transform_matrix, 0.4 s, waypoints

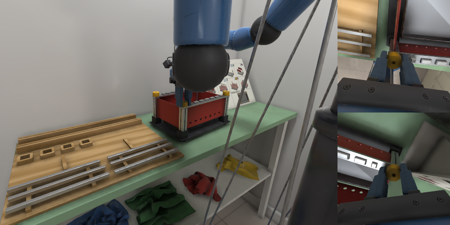R 601 -45 160, 0 0 -100, 78 -62 -1, 28. L 339 135 158, 0 0 -100, 28 -96 0, 29. Base. Camera -263 379 362, 89 -28 -35, -30 -95 0
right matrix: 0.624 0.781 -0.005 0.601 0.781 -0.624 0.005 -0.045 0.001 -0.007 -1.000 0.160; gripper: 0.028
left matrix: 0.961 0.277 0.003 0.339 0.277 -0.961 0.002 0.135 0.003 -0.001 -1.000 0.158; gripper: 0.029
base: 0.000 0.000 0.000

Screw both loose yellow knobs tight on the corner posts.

right matrix: 0.861 0.508 -0.004 0.600 0.508 -0.861 0.005 -0.046 -0.001 -0.006 -1.000 0.159; gripper: 0.000
left matrix: 0.996 -0.093 0.000 0.339 -0.093 -0.996 -0.001 0.134 0.000 0.001 -1.000 0.158; gripper: 0.000
